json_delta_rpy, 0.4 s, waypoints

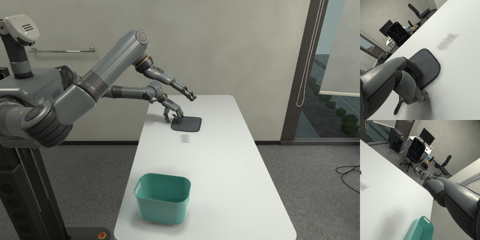R 593 -94 350, 0 0 -100, 100 0 0, 28, tips 58 103 74, 33 143 97, 6 153 101, -22 144 97. L 601 360 17, 2 -1 -100, -99 17 -2, 41, tips 16 -18 123, 26 -76 124, 6 -76 124, -15 -77 121. Camera 658 -917 711, -1 88 -47, 100 1 -1

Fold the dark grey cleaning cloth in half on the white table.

{"right": {"position": {"x": 1.6, "y": 1.0, "z": -0.4}, "rotation": {"roll": -0.1, "pitch": 0.1, "yaw": 0.0}, "grip": 0.29, "thumb": {"thumb_x": 0.0, "thumb_y": 0.5, "thumb_z": 0.3}, "index": {"index_x": -0.2, "index_y": -0.3, "index_z": 0.5}, "middle": {"middle_x": 0.0, "middle_y": -0.8, "middle_z": 0.7}, "ring": {"ring_x": 0.2, "ring_y": -0.2, "ring_z": 0.1}}, "left": {"position": {"x": -34.2, "y": -24.0, "z": -2.8}, "rotation": {"roll": 0.2, "pitch": 3.3, "yaw": 6.6}, "grip": 0.46, "thumb": {"thumb_x": 0.4, "thumb_y": 0.9, "thumb_z": -0.3}, "index": {"index_x": -0.4, "index_y": -0.1, "index_z": 0.0}, "middle": {"middle_x": 0.0, "middle_y": -0.6, "middle_z": 0.1}, "ring": {"ring_x": -0.4, "ring_y": 0.2, "ring_z": 0.0}}}
